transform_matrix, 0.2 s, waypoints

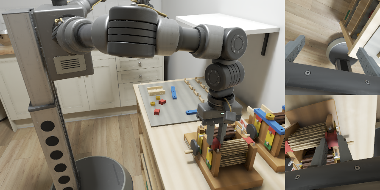R 418 -633 152, -1 0 -100, -99 16 1, 23. L 552 310 220, 0 0 -100, 0 -100 0, 110. Base. Camera 68 -1049 575, 27 85 -46, 95 -32 -5
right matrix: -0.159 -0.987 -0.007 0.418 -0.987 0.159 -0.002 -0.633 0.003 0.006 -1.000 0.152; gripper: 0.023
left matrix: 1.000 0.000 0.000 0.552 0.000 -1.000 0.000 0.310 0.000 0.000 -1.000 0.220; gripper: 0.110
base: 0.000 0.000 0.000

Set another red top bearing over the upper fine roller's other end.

right matrix: -0.160 -0.987 -0.006 0.418 -0.987 0.160 -0.002 -0.632 0.003 0.006 -1.000 0.147; gripper: 0.000
